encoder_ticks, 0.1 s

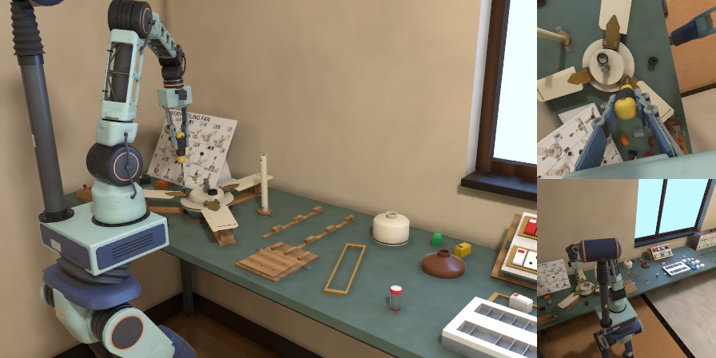R joints 0 12 35 105 -9 64 133, 404 215 261, 2 -1 -100, -100 7 -2, 31. Torso joints 321. Base. Camera -651 -1167 689, 69 65 -31, 67 -74 -3
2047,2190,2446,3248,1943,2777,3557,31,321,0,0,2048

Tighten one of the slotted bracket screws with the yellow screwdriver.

2083,2188,2482,3254,1941,2772,3243,22,321,0,0,2048
